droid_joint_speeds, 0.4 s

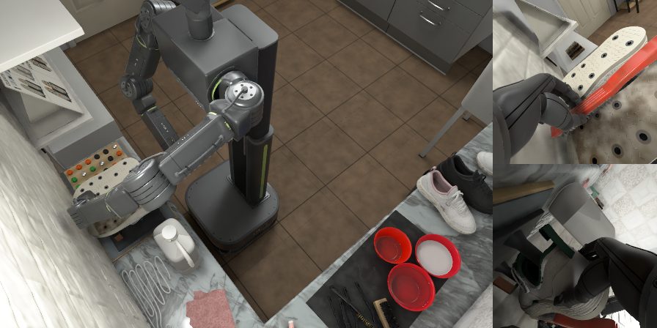R joints 26 18 -105 81 -89 -62 36, 378 54 124, 100 1 7, -1 100 0, 65, tips 14 -2 105, 17 74 106, 3 78 105, -11 78 102, -24 75 92. L joints 91 11 -137 66 -11 34 94, 534 13 192, -5 0 -100, -1 100 0, 13, tips 13 -26 105, 19 -52 106, 6 -52 105, -9 -36 47, -18 -35 43. Torso joints 862. Base. Camera 417 661 1271, -30 -39 -87, -79 61 0

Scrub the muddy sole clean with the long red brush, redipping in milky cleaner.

[0.00, 0.00, 0.00, 0.00, 0.00, 0.00, 0.00, 0.38, 0.000, 0.000, 0.000, 0.000, 0.000, 0.000, 0.000, 0.000, 0.000, 0.004, -0.003, 0.002, 0.001, 0.004, 0.000, 0.20, 0.16, -0.10, 0.70, -0.05, -0.47, 0.08, 1.00, 0.000, 0.000, 0.000, 0.000, 0.000, 0.000, 0.000, 0.000, 0.000, 0.000, 0.000, 0.000, 0.000, 0.000, 0.000, 0.000, 0.000, 0.000, 0.000]
